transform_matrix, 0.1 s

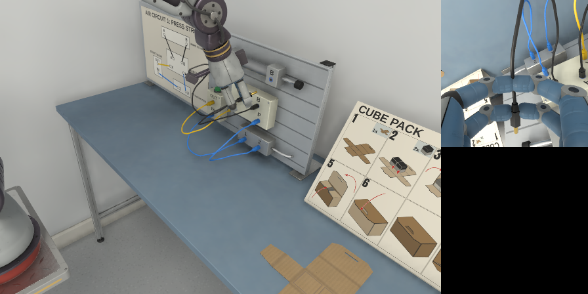R 875 -137 257, 40 -10 -91, 47 88 11, 0, tips 18 -5 129, 18 4 129, -18 11 129, -18 -10 127. Base. Camera 333 -640 635, 57 59 -57, 74 -67 5
matrix: -0.785 0.468 0.405 0.875 0.471 0.877 -0.101 -0.137 -0.402 0.111 -0.909 0.257; gripper: 0.000; thumb: 0.018 -0.005 0.129; index: 0.018 0.004 0.129; middle: -0.018 0.011 0.129; ring: -0.018 -0.010 0.127
base: 0.000 0.000 0.000

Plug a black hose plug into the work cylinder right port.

matrix: -0.909 0.320 0.266 0.889 0.315 0.947 -0.062 -0.131 -0.271 0.027 -0.962 0.262; thumb: 0.018 0.014 0.112; index: 0.018 -0.026 0.101; middle: -0.018 -0.019 0.104; ring: -0.018 0.018 0.107
